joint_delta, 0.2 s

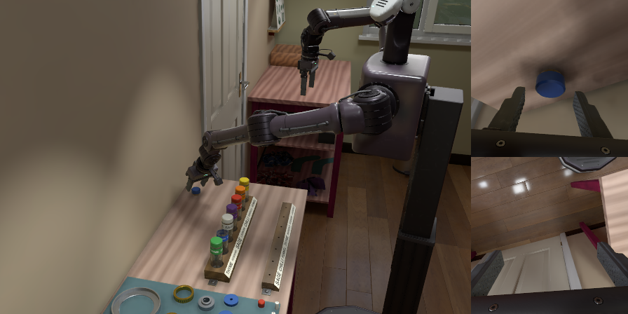R joints 162 57 -146 119 -84 32 136, 397 -321 363, 0 0 -100, 0 100 0, 110. L joints 76 13 -111 46 -33 1 100, 706 80 38, 43 -24 -87, 49 87 0, 56. Torso joints 874. Base. Camera -45 1392 912, 36 -82 -44, -91 -41 1

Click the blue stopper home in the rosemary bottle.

R500500500501500500501500 L487495501487511499497500 B500500500
